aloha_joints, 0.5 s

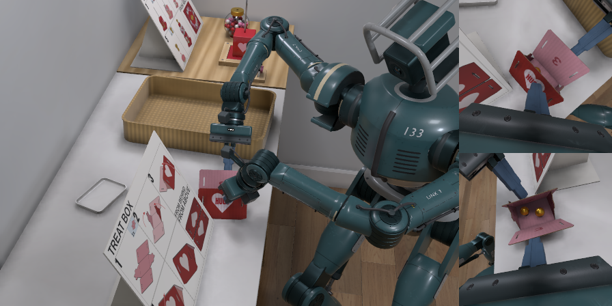R joints 69 115 -76 138 -75 43 -22, 326 -338 59, 48 39 -79, 63 -78 0, 0. L joints 79 -12 -76 68 -93 69 -24, 412 -252 58, -9 -55 -83, -99 17 0, 0. Torso joints 257. Base. Camera 1417 641 1134, -61 -55 -57, -69 73 4
[1.384, -0.204, -1.330, 1.186, -1.615, 1.203, -0.422, 0.00, 1.196, 2.001, -1.334, 2.402, -1.313, 0.750, -0.380, 0.00, 0.257, 0.000, 0.000, 0.000]

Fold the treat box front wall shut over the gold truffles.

[1.382, -0.204, -1.330, 1.185, -1.615, 1.202, -0.423, 0.00, 1.185, 1.873, -1.266, 2.384, -1.381, 0.756, -0.255, 0.00, 0.257, 0.000, 0.000, 0.000]
